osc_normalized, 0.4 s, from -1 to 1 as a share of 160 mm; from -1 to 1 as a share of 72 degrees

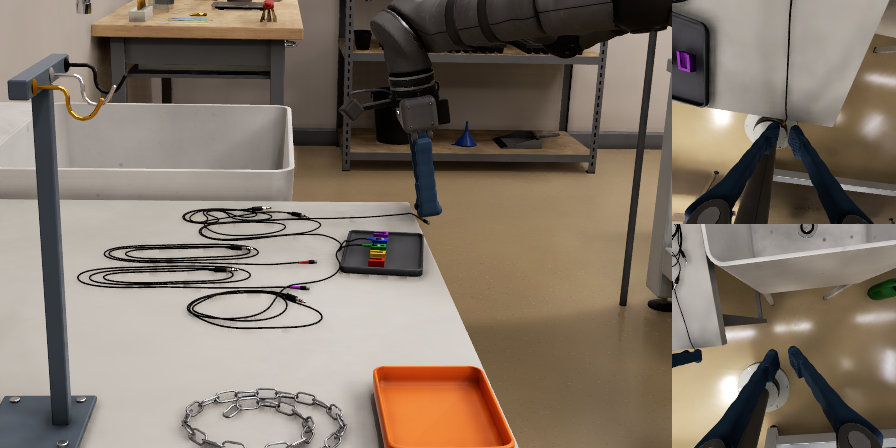R 579 -330 948, 18 0 -98, 1 -100 0, 15. L 585 -88 839, -17 1 -99, -6 -100 0, 15. Camera 876 1293 1231, -11 -95 -29, -99 11 2

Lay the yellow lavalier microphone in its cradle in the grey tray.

[0.000, 0.000, 0.000, 0.000, 0.000, 0.000, 0.76, -0.006, 0.012, -0.082, -0.002, -0.048, -0.042, 0.76]
